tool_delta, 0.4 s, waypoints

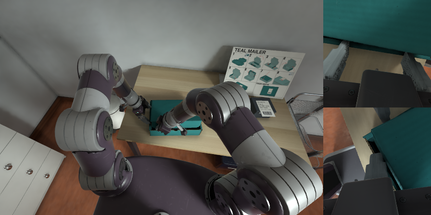R -16 700 329, -40 91 14, 32 0 95, 0. L -78 714 427, 41 91 1, 1 0 -100, 94. Base. Camera 1539, 0 83 55, 100 0 0

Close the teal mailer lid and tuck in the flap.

R496497506499500500500 L497502508499499500501
